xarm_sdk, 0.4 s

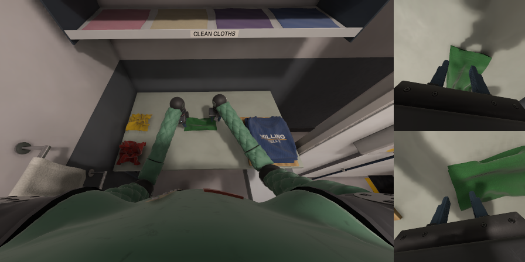R 727 -142 857, 6 0 -100, -1 100 0, 43. L 683 84 883, 8 -14 -99, 100 1 8, 45. Base. Head 0 58. Camera 131 -1 1663, 52 0 -85, 0 -100 0
right.set_servo_cartesian([727.1, -142.4, 856.7, -179.8, 3.2, -179.4])
right.set_gripper_position(331)
left.set_servo_cartesian([683.1, 84.1, 882.8, 175.6, 8.0, 90.2])
left.set_gripper_position(351)
base.move(0.0, 0.0, 0.0)
head.move(-0.1, 58.0)

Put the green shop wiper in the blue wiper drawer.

right.set_servo_cartesian([728.8, -141.0, 839.6, -181.1, 2.4, -179.5])
left.set_servo_cartesian([683.3, 84.2, 882.6, 175.7, 8.0, 90.2])
base.move(-0.1, -0.1, 0.0)
head.move(-0.2, 57.9)
